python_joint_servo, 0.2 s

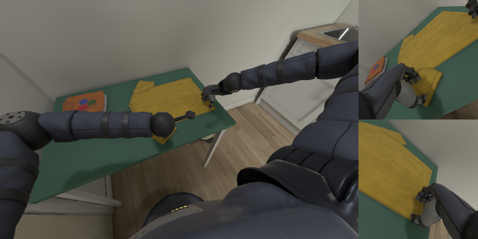R joints -47 115 20 115 51 -33 70, 510 -364 43, 0 0 -100, 100 0 0, 40, tips 15 19 124, 21 74 125, 4 74 125, -12 75 122, -28 77 110. L joints 84 4 -101 110 45 -93 108, 433 -83 42, 0 0 -100, -100 0 0, 40, tips 15 -19 124, 21 -74 125, 4 -74 125, -12 -75 122, -27 -77 109. Torso joints 604. Base. Head -23 52. Camera 119 -30 528, 56 -24 -79, -40 -92 0
right.servo_j([-0.819, 2.005, 0.342, 2.004, 0.895, -0.574, 1.215])
right.gripper.move(0.040)
right.move_thumb(0.015, 0.019, 0.124)
right.move_index(0.021, 0.074, 0.125)
right.move_middle(0.004, 0.074, 0.125)
right.move_ring(-0.012, 0.075, 0.122)
right.move_little(-0.028, 0.077, 0.110)
left.servo_j([1.462, 0.077, -1.756, 1.920, 0.787, -1.630, 1.893])
left.gripper.move(0.040)
left.move_thumb(0.015, -0.019, 0.124)
left.move_index(0.021, -0.074, 0.125)
left.move_middle(0.004, -0.074, 0.125)
left.move_ring(-0.012, -0.075, 0.122)
left.move_little(-0.027, -0.077, 0.109)
torso.move(0.604)
base.move(0.000, 0.000, 0.000)
head.move(-0.407, 0.911)

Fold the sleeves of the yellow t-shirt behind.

right.servo_j([-0.843, 2.005, 0.352, 1.999, 0.874, -0.569, 1.231])
right.move_middle(0.004, 0.075, 0.126)
right.move_ring(-0.012, 0.076, 0.122)
left.servo_j([1.456, 0.079, -1.763, 1.917, 0.778, -1.624, 1.894])
left.move_middle(0.004, -0.075, 0.126)
left.move_little(-0.027, -0.077, 0.110)
